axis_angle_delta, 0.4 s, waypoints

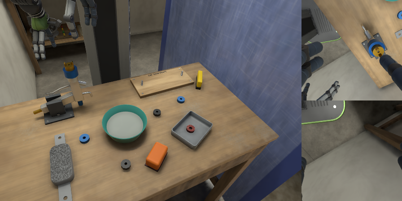R 155 -220 106, 18 0 -98, 98 0 18, 126, tips 0 -75 146, 12 74 147, -12 74 147. L 334 5 296, 1 0 -100, 96 -27 1, 79, tips 0 49 145, 12 -48 147, -12 -48 147. Camera 923 180 563, -71 6 -70, 3 100 6

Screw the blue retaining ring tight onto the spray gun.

right position: 0.0 0.0 0.0; rotation: 0.33 0.93 0.17 0.1; index: 0.0 0.0 0.0; middle: 0.0 0.0 0.0
left position: -0.3 0.2 0.3; rotation: 0.59 0.81 0.03 0.4; gripper: 7.9; thumb: 0.0 0.0 0.0; index: 0.0 0.0 -0.1; middle: 0.0 0.0 -0.1
